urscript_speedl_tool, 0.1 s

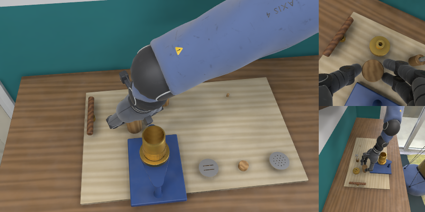R -82 687 471, -22 89 40, 87 -1 50, 40, tips 0 -32 177, 15 31 178, -15 31 178. Camera 1551, -1 81 59, 100 1 0

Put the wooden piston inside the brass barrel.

speedl(in_tool([-0.003, 0.005, 0.001, 0.00, 0.00, 0.00]), a=5)
rq_move(217)
set_thumb([0.000, 0.015, 0.000])
set_index([0.000, -0.015, 0.000])
set_middle([0.000, 0.038, 0.001])
